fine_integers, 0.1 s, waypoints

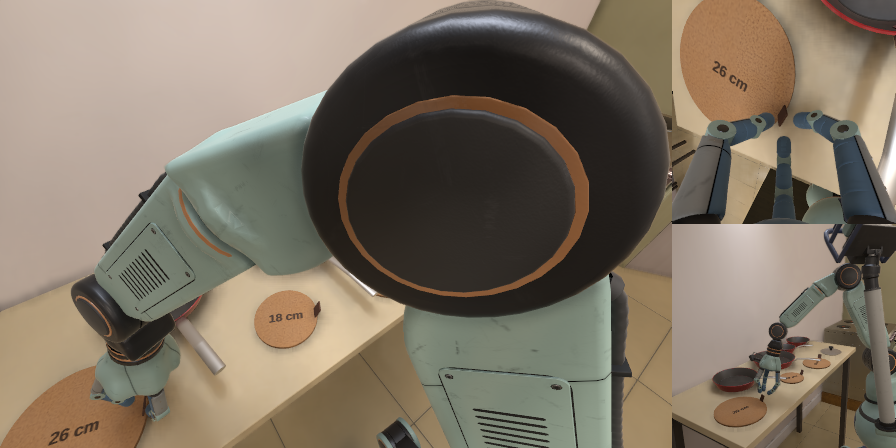R 349 305 53, 10 30 -95, -28 -91 -31, 27, tips 0 -21 146, 19 10 146, -19 11 147. Base. Camera 47 162 571, 59 -42 -69, -58 -81 0
34898,30550,5278,-27919,4289,-720,2669,0,-2124,14647,1870,1027,14601,-1866,1061,14692,0,0,0

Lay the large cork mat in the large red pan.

35157,31161,3244,-27907,4080,-660,2702,0,-2133,14651,1902,1036,14613,-1900,1034,14612,-18,0,1
